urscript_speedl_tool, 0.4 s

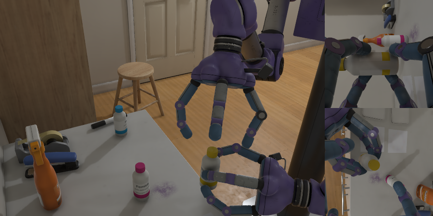R 110 407 537, -15 86 -49, -97 -4 22, 107, tips 0 -70 179, 146 0 157, 0 57 179, -145 0 158. L 109 517 526, -95 3 31, 24 71 66, 53, tips 0 39 177, 36 3 177, -2 -34 177, -34 -4 177. Camera 623, 0 53 85, 100 1 0

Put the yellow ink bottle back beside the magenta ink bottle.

speedl(in_tool([-0.004, -0.001, 0.000, 0.00, 0.16, 0.09]), a=5) # right
rq_move(157) # right
set_thumb([0.000, 0.040, 0.000]) # right
set_index([0.000, 0.000, 0.000]) # right
set_middle([0.000, -0.022, 0.000]) # right
set_ring([0.000, 0.000, 0.000]) # right
speedl(in_tool([0.000, 0.000, 0.000, 0.00, 0.00, 0.00]), a=5) # left
rq_move(205) # left
set_thumb([0.000, 0.000, 0.000]) # left
set_index([0.000, 0.000, 0.000]) # left
set_middle([0.000, 0.000, 0.000]) # left
set_ring([0.000, 0.000, 0.000]) # left
